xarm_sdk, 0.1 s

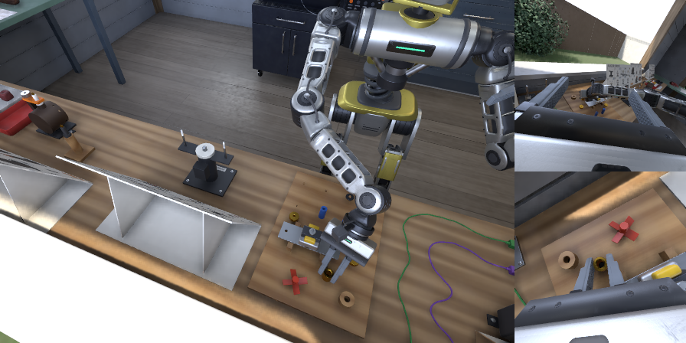R 666 -84 37, 57 -22 -79, -37 -93 0, 23. L 404 177 364, 66 -75 -7, -74 -66 10, 110. Base. Camera 952 -175 716, -61 -19 -77, -30 95 0
right.set_servo_cartesian([666.4, -84.2, 37.0, 179.9, -37.7, -21.5])
right.set_gripper_position(179)
left.set_servo_cartesian([404.2, 177.4, 364.0, 125.9, -83.1, 5.5])
left.set_gripper_position(850)
base.move(0.0, 0.0, 0.0)

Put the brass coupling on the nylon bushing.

right.set_servo_cartesian([666.4, -84.3, 38.0, 179.9, -37.7, -21.4])
right.set_gripper_position(0)
